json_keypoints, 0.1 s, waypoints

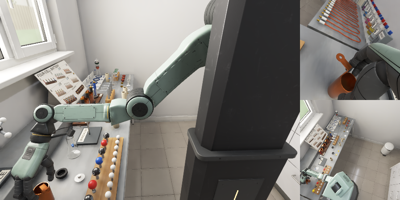R -62 636 92, 0 0 -100, -95 30 0, 56, tips 20 19 149, 31 94 150, 8 93 150, -13 49 80. Base. Camera -461 267 627, 90 -5 -44, -5 -100 1
{"arm": {"points": [-61.9, 636.6, 212.2, -26.1, 625.0, 92.2, -98.3, 647.7, 92.3], "thumb": [19.8, 18.6, 148.7], "index": [30.9, 93.8, 150.4], "middle": [8.5, 92.9, 150.4], "ring": [-13.4, 48.5, 79.7]}, "base": [0.0, 0.0, 0.000]}

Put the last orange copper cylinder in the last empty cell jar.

{"arm": {"points": [-62.6, 636.7, 208.8, -32.3, 627.2, 88.7, -93.4, 646.5, 88.9], "thumb": [19.8, 24.1, 148.7], "index": [30.9, 86.4, 150.4], "middle": [8.5, 87.1, 150.4], "ring": [-13.4, 48.6, 79.1]}, "base": [0.3, 0.0, 0.000]}
